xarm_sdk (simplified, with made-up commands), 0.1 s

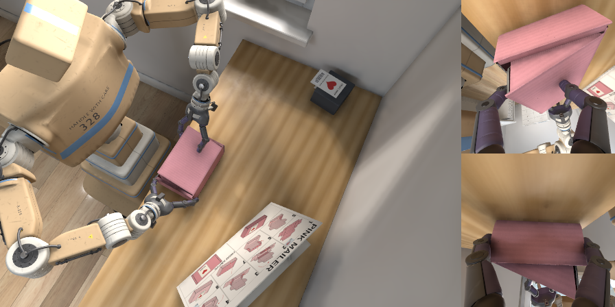R 423 -102 33, 2 72 -69, -100 2 -1, 126, tips 0 -80 142, 0 79 142. L 396 56 93, 0 -57 -82, 96 -23 16, 69, tips 0 44 146, 0 -41 147. Base. Camera 721 -278 1152, -16 32 -93, 88 47 1
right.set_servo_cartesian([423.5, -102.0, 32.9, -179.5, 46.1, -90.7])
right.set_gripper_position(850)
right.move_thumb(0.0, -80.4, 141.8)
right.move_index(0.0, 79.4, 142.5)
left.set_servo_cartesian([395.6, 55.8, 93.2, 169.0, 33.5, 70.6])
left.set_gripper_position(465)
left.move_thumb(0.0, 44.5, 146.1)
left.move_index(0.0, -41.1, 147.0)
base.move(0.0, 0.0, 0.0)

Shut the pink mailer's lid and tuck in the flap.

right.set_servo_cartesian([423.5, -102.2, 33.2, -180.0, 46.1, -91.0])
right.move_thumb(0.0, -69.0, 146.1)
right.move_index(0.0, 61.9, 147.9)
left.set_servo_cartesian([384.1, 52.3, 93.9, 175.4, 34.5, 80.7])
left.set_gripper_position(342)
left.move_thumb(0.0, 33.5, 145.1)
left.move_index(0.0, -31.1, 146.0)
base.move(0.0, -0.1, 0.0)
